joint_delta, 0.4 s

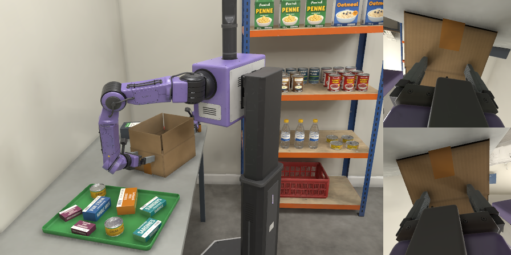R joints 61 51 73 85 11 -60 67, 428 -102 101, -8 96 -26, -100 -9 0, 94. L joints 95 45 13 90 67 -77 37, 405 214 101, 9 -96 -26, 100 9 0, 94. Torso joints 826. Base. Camera -673 1216 777, 57 -74 -35, -80 -60 -4

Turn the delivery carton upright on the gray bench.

R524534502505499455493500 L542522469490462465511501
